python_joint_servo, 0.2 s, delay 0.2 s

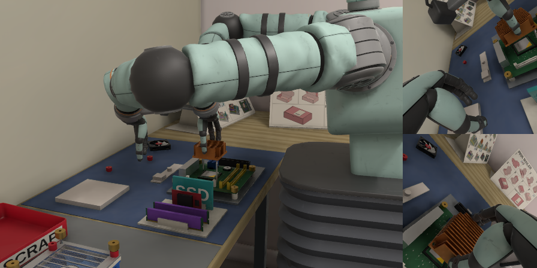R joints 98 23 -95 100 145 -132 -123, 376 -53 111, -2 0 -100, -8 -100 0, 66, tips 13 9 105, 19 87 105, 5 86 106. L joints 76 58 -74 101 107 -52 -2, 497 100 130, 0 0 -100, -35 94 0, 28, tips 13 -19 105, 20 -60 106, 6 -59 105. Torso joints 256. Base. Camera 82 979 449, 28 -92 -27, -96 -29 0
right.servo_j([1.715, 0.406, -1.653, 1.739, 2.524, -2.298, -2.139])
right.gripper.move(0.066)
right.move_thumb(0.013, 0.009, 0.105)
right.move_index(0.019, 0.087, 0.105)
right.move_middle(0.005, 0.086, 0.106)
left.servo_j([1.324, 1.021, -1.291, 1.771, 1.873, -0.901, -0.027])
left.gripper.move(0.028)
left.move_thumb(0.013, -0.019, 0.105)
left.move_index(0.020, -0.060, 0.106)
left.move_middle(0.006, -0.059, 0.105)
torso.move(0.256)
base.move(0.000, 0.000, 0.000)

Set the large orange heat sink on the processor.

right.servo_j([1.703, 0.402, -1.655, 1.735, 2.510, -2.295, -2.139])
right.gripper.move(0.051)
right.move_thumb(0.014, 0.028, 0.102)
right.move_index(0.019, 0.078, 0.107)
right.move_middle(0.005, 0.077, 0.107)
left.move_thumb(0.013, -0.018, 0.105)
